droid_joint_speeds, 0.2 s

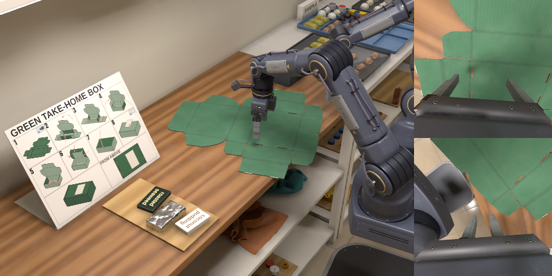R joints -6 5 9 121 -23 61 -36, 334 -189 86, 0 -1 -100, 90 -43 0, 28. L joints -28 43 -5 81 -16 65 43, 508 37 55, 0 0 -100, 20 -98 0, 110. Torso joints 392. Base. Camera -60 1496 1065, 39 -73 -56, -89 -46 -1

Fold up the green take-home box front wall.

[-0.08, 0.20, 0.15, 0.12, -0.10, -0.20, -0.65, 0.80, 0.05, 0.19, -0.02, -0.02, 0.00, -0.17, 0.03, 0.00, 0.000, 0.000, 0.000, 0.00]
